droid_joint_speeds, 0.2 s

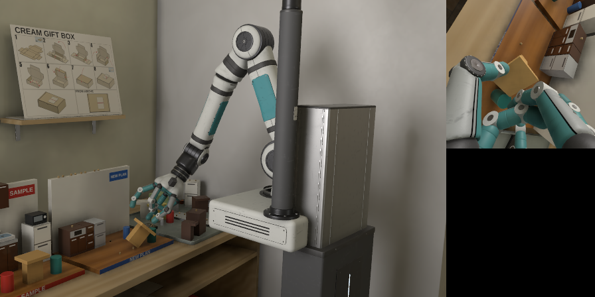R joints -8 14 141 83 37 -56, 432 202 113, 18 62 -76, 98 -20 7, 93, tips 0 -39 147, -14 4 121, 38 53 147, -35 48 147, 20 7 92. Torso joints 636. Base. Camera -687 1110 534, 66 -74 -14, -74 -67 3

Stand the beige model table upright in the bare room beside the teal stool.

[0.12, 0.11, 0.01, 0.16, 0.16, -0.32, 0.42, 0.000, 0.000, 0.000, 0.000, 0.000, 0.000, 0.000, 0.000, 0.000, 0.000, 0.000, 0.000, 0.000, 0.000, 0.000, 0.000, 0.000, 0.000, 0.00]
